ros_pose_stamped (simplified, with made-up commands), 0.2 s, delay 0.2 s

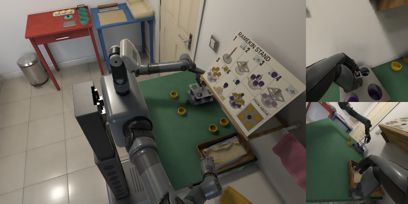R 378 -293 96, 21 18 -96, 39 89 25, 58, tips 17 10 124, 27 84 125, 6 84 124, -16 84 121. L 624 242 147, 1 -49 -87, -100 0 -1, 16, tips 18 -32 123, 25 -65 124, 6 -65 125, -14 -61 121. Base. Camera 5 -607 1148, 18 62 -77, 95 -30 -1
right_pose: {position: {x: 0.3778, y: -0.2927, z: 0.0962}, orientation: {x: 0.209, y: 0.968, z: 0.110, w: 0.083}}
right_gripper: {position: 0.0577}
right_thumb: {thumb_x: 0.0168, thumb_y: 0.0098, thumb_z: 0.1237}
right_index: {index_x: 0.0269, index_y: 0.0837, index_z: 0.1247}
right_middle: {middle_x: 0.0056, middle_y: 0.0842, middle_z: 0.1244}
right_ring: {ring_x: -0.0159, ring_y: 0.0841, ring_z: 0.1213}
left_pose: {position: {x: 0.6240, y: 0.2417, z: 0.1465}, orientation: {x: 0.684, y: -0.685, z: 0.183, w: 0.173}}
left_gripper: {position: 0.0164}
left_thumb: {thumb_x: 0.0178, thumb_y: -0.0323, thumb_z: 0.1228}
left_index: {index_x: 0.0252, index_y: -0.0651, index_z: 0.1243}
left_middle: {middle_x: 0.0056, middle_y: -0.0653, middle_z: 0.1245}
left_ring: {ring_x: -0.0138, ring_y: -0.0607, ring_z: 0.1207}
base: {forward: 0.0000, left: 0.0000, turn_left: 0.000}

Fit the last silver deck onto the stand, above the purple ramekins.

right_pose: {position: {x: 0.3773, y: -0.2927, z: 0.0963}, orientation: {x: 0.209, y: 0.968, z: 0.110, w: 0.083}}
right_gripper: {position: 0.0580}
right_thumb: {thumb_x: 0.0168, thumb_y: 0.0095, thumb_z: 0.1237}
right_index: {index_x: 0.0266, index_y: 0.0839, index_z: 0.1247}
right_middle: {middle_x: 0.0056, middle_y: 0.0844, middle_z: 0.1244}
right_ring: {ring_x: -0.0156, ring_y: 0.0843, ring_z: 0.1213}
left_pose: {position: {x: 0.6234, y: 0.2409, z: 0.1424}, orientation: {x: 0.684, y: -0.685, z: 0.183, w: 0.174}}
left_gripper: {position: 0.0020}
left_thumb: {thumb_x: 0.0210, thumb_y: -0.0518, thumb_z: 0.1162}
left_index: {index_x: 0.0242, index_y: -0.0514, index_z: 0.1199}
left_middle: {middle_x: 0.0056, middle_y: -0.0561, middle_z: 0.1212}
left_ring: {ring_x: -0.0140, ring_y: -0.0606, ring_z: 0.1207}
